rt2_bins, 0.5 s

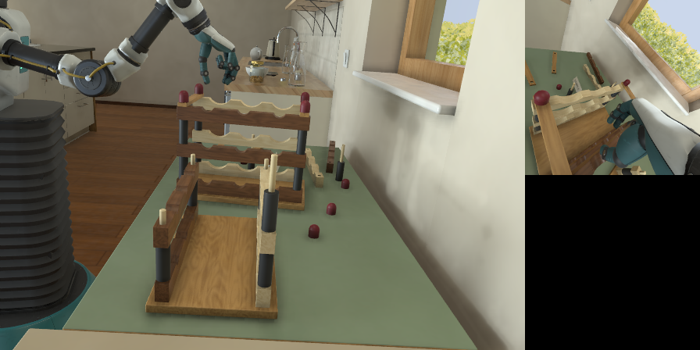R 656 -340 330, 1 2 -100, 96 27 1, 39, tips 15 20 125, 24 74 126, 6 74 125, -10 40 66, -22 39 59. Base. Camera 514 -1483 455, 23 92 -32, 97 -22 7

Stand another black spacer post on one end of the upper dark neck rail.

0 128 128 128 128 128 128 151 128 128 128 128 128 128 128 128 128 128 128 128 128 128 128 98 168 136
